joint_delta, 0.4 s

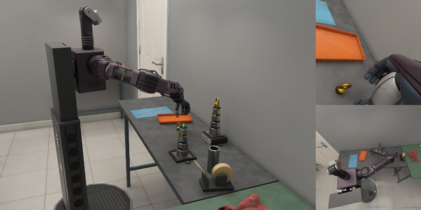R joints 83 75 -104 110 67 -36 24, 471 -280 912, -2 2 -100, 93 37 -1, 39, tips 12 13 105, 17 65 105, 4 65 105, -10 66 102, -23 67 92. Torso joints 690. Base. Camera -346 -1451 1478, 47 82 -34, 87 -49 1

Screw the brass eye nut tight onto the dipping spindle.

R430432503465373534612499t500500500i500500500m500499500r500500500l500500500 B500500500
